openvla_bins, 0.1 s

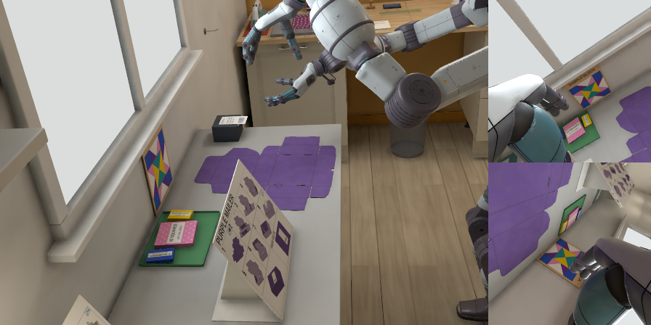R 121 -276 2258, -89 11 44, -26 66 -70, 119, tips 21 -14 152, 30 130 154, 6 130 154. L 90 -320 1750, 11 87 48, 98 -3 -17, 119, tips 22 14 152, 30 -130 154, 6 -130 154. Base. Camera 1941, -11 -87 -48

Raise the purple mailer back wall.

131 128 128 108 152 121 255 128 128 128 128 128 128 128 128 128 128 128 128 128 128 128 255 128 128 128 128 128 128 128 128 128 128 128 128
